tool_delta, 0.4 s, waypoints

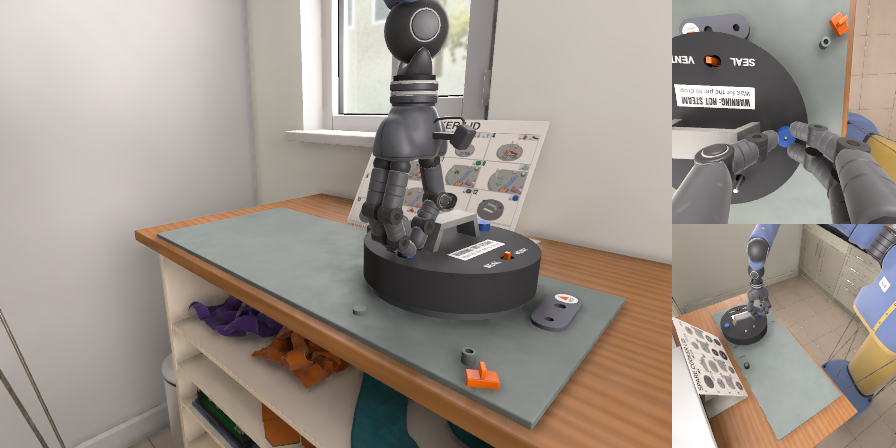R 99 176 546, 1 100 1, -78 1 -63, 12, tips 0 -18 176, 15 16 177, -15 16 177. Base. Camera 278, 0 27 96, 100 1 0

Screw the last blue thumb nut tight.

R501501501498499590488t500510496i500495498m500494498 B500500500
